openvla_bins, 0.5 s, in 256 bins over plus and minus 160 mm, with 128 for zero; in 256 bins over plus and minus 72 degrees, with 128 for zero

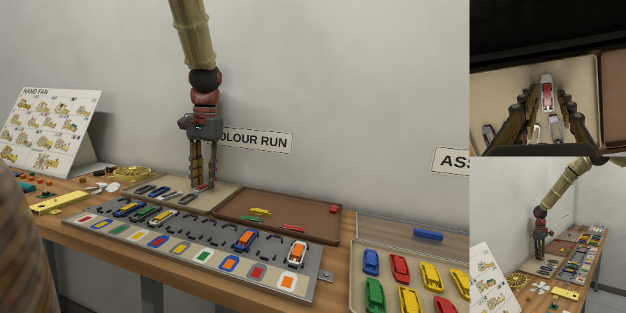R -86 67 748, -4 98 22, 86 14 -49, 34. Base. Camera 267, 4 -97 -22

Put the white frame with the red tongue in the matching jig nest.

128 130 128 128 128 128 33 128 128 128
